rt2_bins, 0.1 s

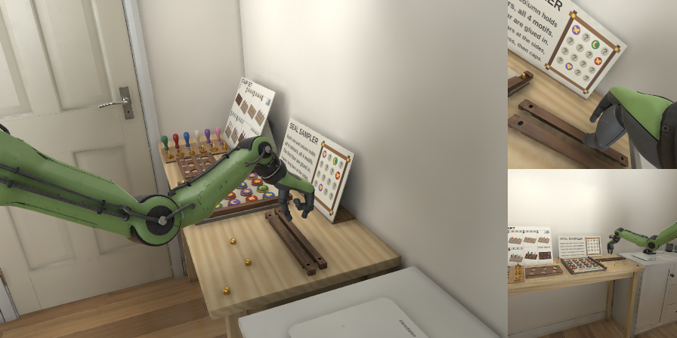R 651 -441 68, -1 0 -100, 72 -69 0, 14, tips 16 26 125, 15 67 126, 6 43 74, -10 40 65. Base. Camera -124 -811 561, 78 49 -39, 51 -86 -7

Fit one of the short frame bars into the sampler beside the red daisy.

0 129 127 125 128 128 128 219 128 128 128 128 128 128 128 128 128 128 128 128 128 128 128
